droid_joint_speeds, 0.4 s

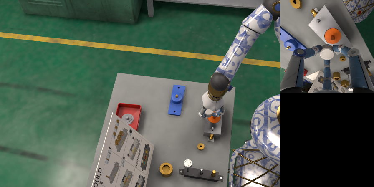R joints 58 47 67 135 -75 43 -44, 406 -8 99, 11 0 -99, -32 95 -4, 31, tips 0 -24 146, 22 12 146, -19 11 146. Torso joints 581. Base. Camera 417 793 1558, 17 -50 -85, -98 -19 -9

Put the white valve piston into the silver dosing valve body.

[0.07, 0.05, -0.01, 0.00, 0.19, 0.10, -0.13, 0.89, 0.000, 0.000, 0.000, 0.000, 0.000, 0.000, 0.000, 0.000, 0.000, -0.001, 0.000, 0.000, 0.000]
